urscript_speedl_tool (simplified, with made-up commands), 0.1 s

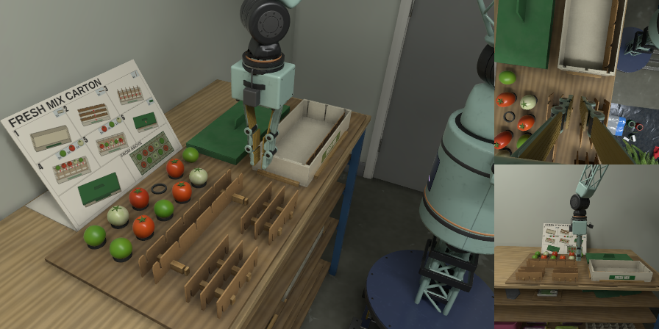R 38 564 832, 1 100 2, 87 0 -49, 18. Base. Camera 695, 0 58 82, 100 -1 0

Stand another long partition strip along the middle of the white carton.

speedl(in_tool([-0.233, -0.062, -0.002, 0.03, 0.03, 0.00]), a=5)
rq_move(228)
set_base([0.000, 0.000, 0.00])
